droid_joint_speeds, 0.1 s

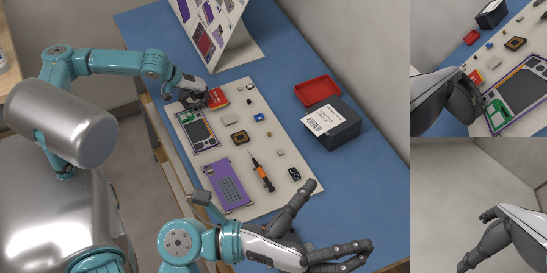R joints 4 103 62 124 47 -84 154, 439 -427 600, 98 15 15, 15 -99 -4, 96, tips 15 -12 123, 21 106 124, 4 106 125. L joints 33 71 -28 120 54 -68 41, 475 355 26, -7 -4 -100, -100 -1 7, 0, tips 17 -40 106, 19 -51 108, 6 -44 68. Torso joints 261. Base. Camera 171 -765 1305, 17 61 -78, 92 -38 -9

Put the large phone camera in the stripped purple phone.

[0.00, 0.00, 0.00, 0.00, 0.00, 0.00, 0.00, 0.00, 0.000, 0.000, 0.000, 0.000, 0.000, 0.000, 0.000, 0.000, 0.000, 0.00, 0.00, 0.00, 0.00, 0.00, 0.00, 0.00, 0.95, 0.000, 0.052, 0.005, -0.010, -0.057, 0.000, 0.000, 0.000, 0.000, 0.000, 0.000, 0.000, 0.00]
